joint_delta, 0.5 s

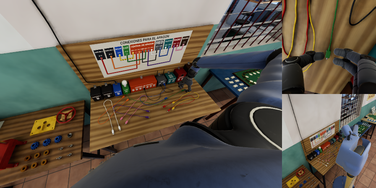R joints 80 75 -115 89 -56 -4 91, 595 -719 35, 1 -2 -100, 97 23 0, 24, tips 0 -24 159, 15 22 160, -15 23 161. Torso joints 879. Base. Head -20 54. Camera 124 -36 885, 55 -20 -81, -34 -94 -1

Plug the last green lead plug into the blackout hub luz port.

R479489500485519502508501t500500500i500500500m500500500
